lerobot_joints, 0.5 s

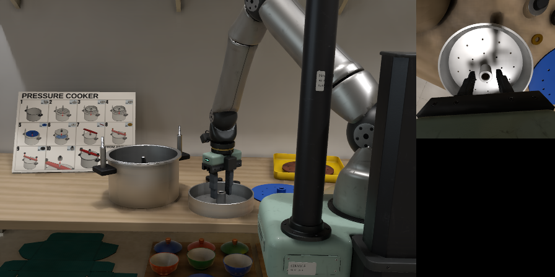R joints -48 42 -13 112 19 28 -19, 416 292 42, 0 0 -100, 65 -76 0, 44. Torso joints 580. Base. Camera -830 323 498, 97 1 -23, 1 -100 2
{"j1.pos": -48.3, "j2.pos": 42.3, "j3.pos": -13.0, "j4.pos": 111.9, "j5.pos": 19.2, "j6.pos": 27.8, "j7.pos": -18.8, "grip.pos": 40, "t1.pos": 580.1, "forward.pos": 0.0, "left.pos": 0.0, "turn_left.pos": 0.0}

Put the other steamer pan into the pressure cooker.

{"j1.pos": -48.1, "j2.pos": 42.8, "j3.pos": -12.7, "j4.pos": 111.8, "j5.pos": 19.4, "j6.pos": 27.3, "j7.pos": -18.9, "grip.pos": 4, "t1.pos": 580.1, "forward.pos": -0.1, "left.pos": 0.0, "turn_left.pos": 0.0}
